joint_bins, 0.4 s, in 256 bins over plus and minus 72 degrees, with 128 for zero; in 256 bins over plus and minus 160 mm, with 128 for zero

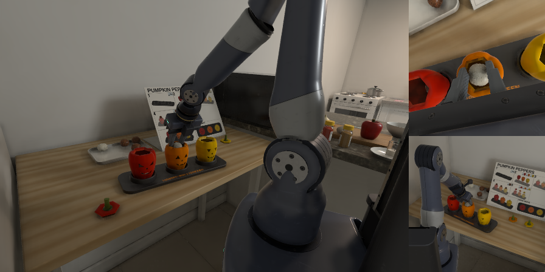R joints 18 15 118 -30 19 -136, 429 -155 980, 42 -31 -85, -58 -81 1, 31. Torso joints 508. Base. Camera 116 431 1237, 32 -89 -33, -93 -35 5

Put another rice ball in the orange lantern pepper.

128 128 128 128 128 128 107 128 128 128 128
